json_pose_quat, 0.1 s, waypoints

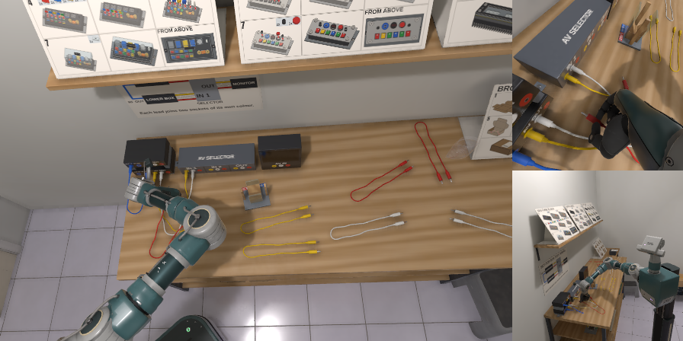R 445 -464 41, 43 15 -89, -60 -69 -41, 1, tips 19 35 106, 19 56 108, 6 46 62, -10 43 56, -22 42 51. Base. Camera -218 -510 1276, 37 -20 -91, -65 -76 -10
{"arm": {"position": [0.445, -0.464, 0.041], "rotation": [0.154, -0.903, 0.361, -0.175], "gripper": 0.001, "thumb": [0.019, 0.035, 0.106], "index": [0.019, 0.056, 0.108], "middle": [0.006, 0.046, 0.062], "ring": [-0.010, 0.043, 0.056], "little": [-0.022, 0.042, 0.051]}, "base": [0.000, 0.000, 0.000]}

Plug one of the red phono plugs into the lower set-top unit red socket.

{"arm": {"position": [0.444, -0.464, 0.041], "rotation": [0.154, -0.903, 0.360, -0.176], "thumb": [0.020, 0.040, 0.103], "index": [0.020, 0.051, 0.105], "little": [-0.021, 0.041, 0.051]}}
